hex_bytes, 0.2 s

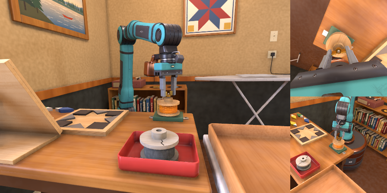R 92 114 660, 0 100 0, -84 0 -54, 43. Camera 1023, -1 19 98, 100 3 0

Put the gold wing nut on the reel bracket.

801801804800800800791
